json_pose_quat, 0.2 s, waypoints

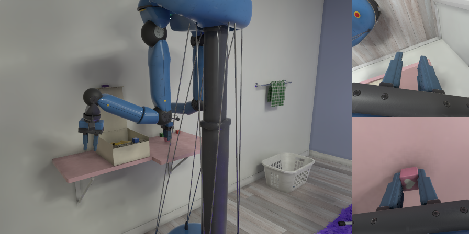R 388 -296 36, 0 1 -100, -94 33 1, 29. L 263 456 211, 19 0 -98, 75 64 15, 30. Base. Camera -609 1116 556, 53 -82 -21, -84 -54 -1
{"right": {"position": [0.388, -0.296, 0.036], "rotation": [0.004, -0.580, 0.815, 0.006], "gripper": 0.029}, "left": {"position": [0.263, 0.456, 0.211], "rotation": [0.088, 0.421, 0.902, 0.041], "gripper": 0.030}, "base": [0.000, 0.000, 0.000]}

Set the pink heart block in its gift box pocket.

{"right": {"position": [0.388, -0.296, 0.051], "rotation": [0.005, -0.577, 0.817, 0.005], "gripper": 0.019}, "left": {"position": [0.263, 0.456, 0.212], "rotation": [0.086, 0.419, 0.903, 0.041]}, "base": [0.000, 0.000, 0.001]}
